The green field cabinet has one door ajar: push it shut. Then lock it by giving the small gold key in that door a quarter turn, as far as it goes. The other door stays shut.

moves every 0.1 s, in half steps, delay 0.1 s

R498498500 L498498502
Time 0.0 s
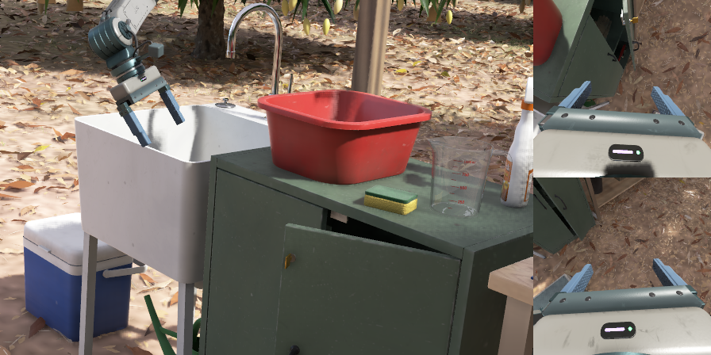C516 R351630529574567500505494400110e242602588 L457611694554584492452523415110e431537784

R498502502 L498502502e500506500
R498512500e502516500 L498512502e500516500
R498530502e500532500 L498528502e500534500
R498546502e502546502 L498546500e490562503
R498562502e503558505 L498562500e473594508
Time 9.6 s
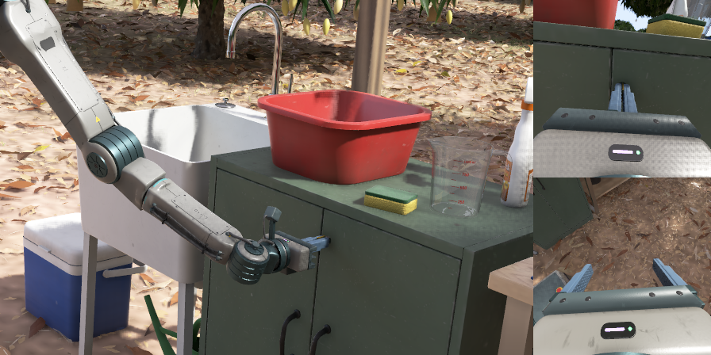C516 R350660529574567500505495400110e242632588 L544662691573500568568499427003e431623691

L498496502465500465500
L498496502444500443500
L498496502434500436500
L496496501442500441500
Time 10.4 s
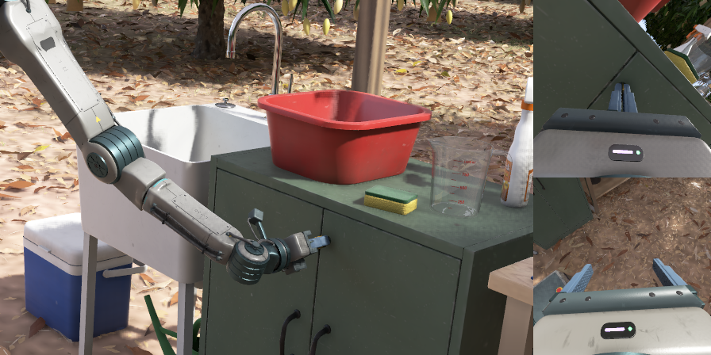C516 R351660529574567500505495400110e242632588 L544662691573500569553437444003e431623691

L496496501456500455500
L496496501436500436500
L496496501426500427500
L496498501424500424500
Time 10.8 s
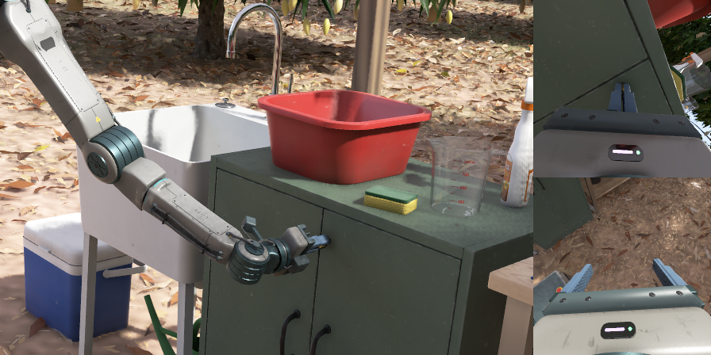C516 R351660529574567500505495400110e242632588 L544662691573500569531411467003e431623691

L496498501436500436500
L496498501451500450500
L496498501465500465500
L495498503475500476500
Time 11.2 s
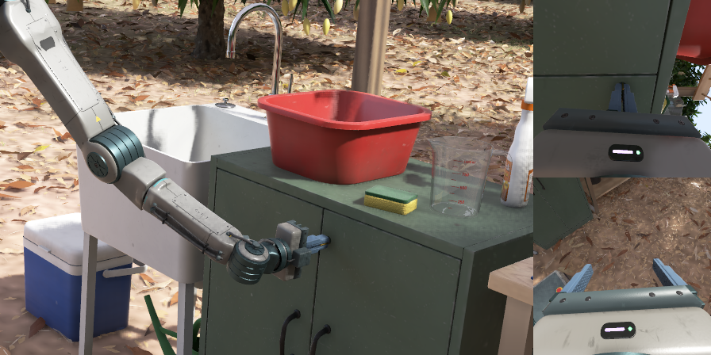C516 R350660529574567500505495400110e242632588 L544662691573500569504400495003e431622691

L495498503484500484500
hold
hold
L498496502502500502500
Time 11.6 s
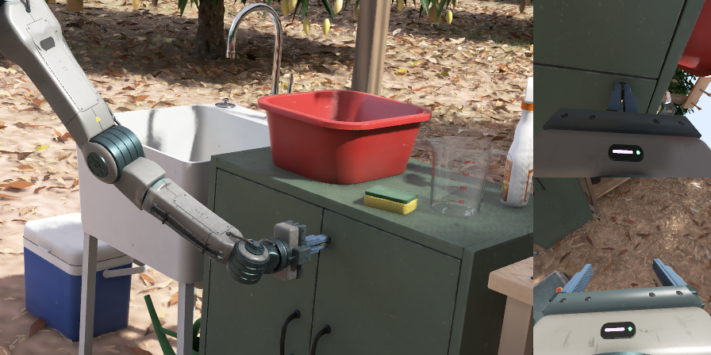C516 R350660529574567500505495400110e242632588 L544662691573500569496400504004e431622691

L498496502502500502500
hold
hold
hold
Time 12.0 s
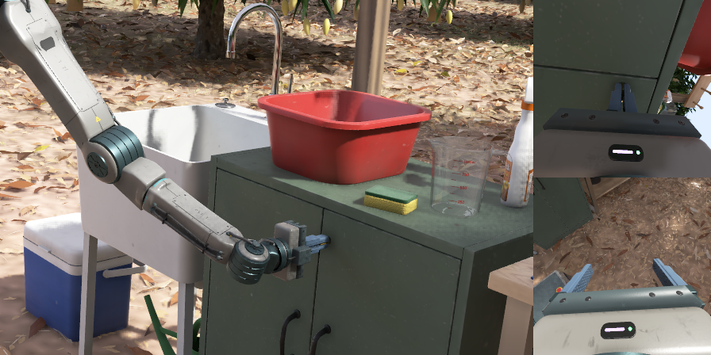C516 R350660529574567500505495400110e242632588 L544662691573500569498400502004e431622691

L498496502498500498540
L498496502498500498540
L498496502498500498540
L498496502498500498540
L498496502498500498528
hold
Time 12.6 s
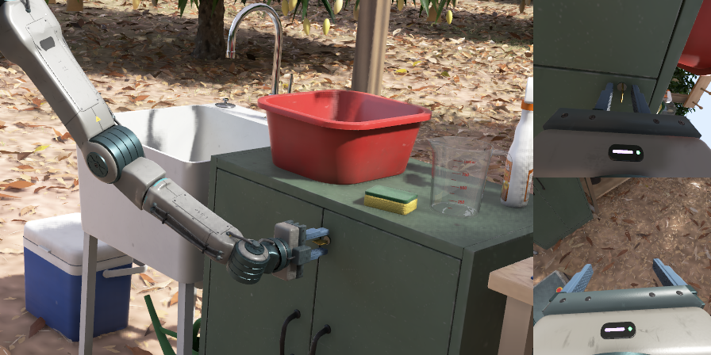C516 R350660529574567500505495400110e242632588 L544662691573500569498400502043e431622691

hold
hold
hold
hold
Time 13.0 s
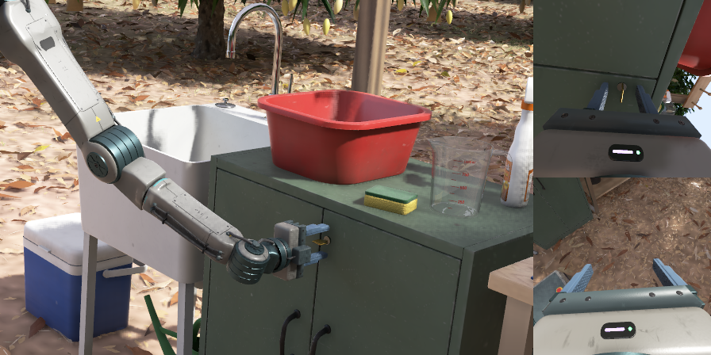C516 R350660529574567500505495400110e242632588 L544661691573500569497400503050e431622691

L494498497
L484498488
L468498471
L447496450
L429496431
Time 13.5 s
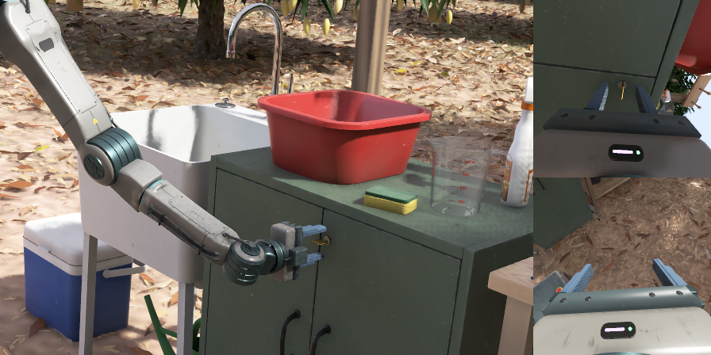C516 R351660529574567500505495400110e242632588 L541662688573500569497400503050e430624691

L416496421
L417496419
L427496431
L445498450
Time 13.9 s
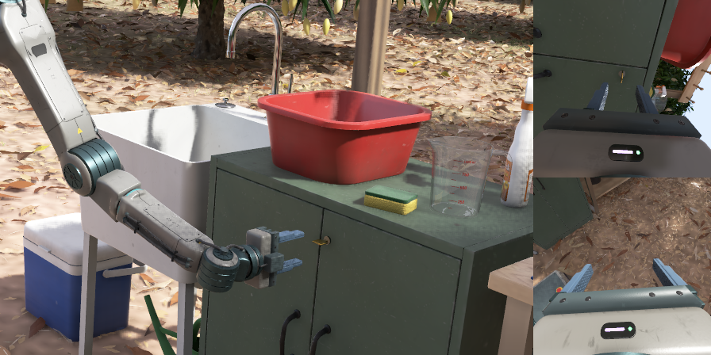C516 R350660529574567500505495400110e242632588 L529661676573500569497400503050e421630689

L468498471
L484498488
hold
hold
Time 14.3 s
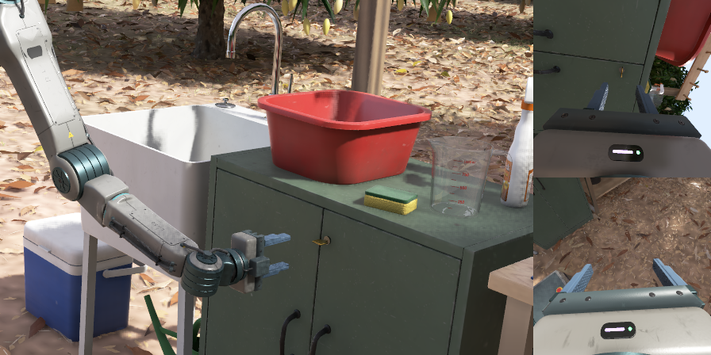C516 R350660529574567500505495400110e242632588 L523661671573500569497400503050e415632686

hold
hold
hold
hold
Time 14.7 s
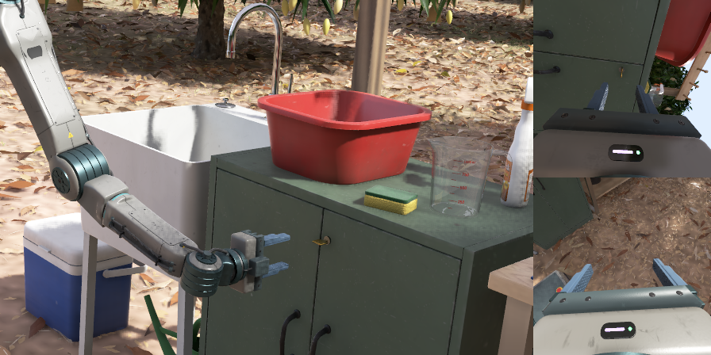C516 R350660529574567500505495400110e242632588 L523661671573500569497400503050e415632686

hold
hold
hold
hold
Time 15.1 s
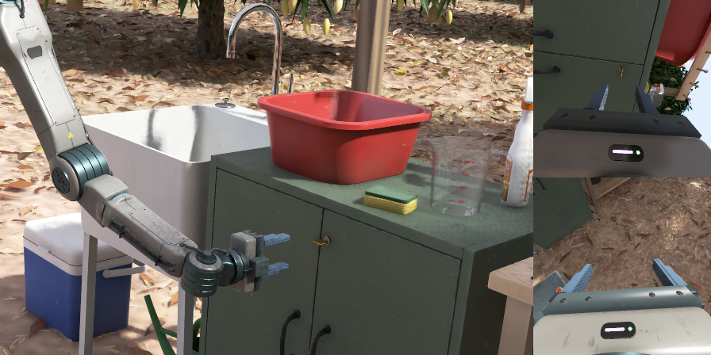C516 R350660529574567500505495400110e242632588 L523661671573500569497400503050e415632686

done
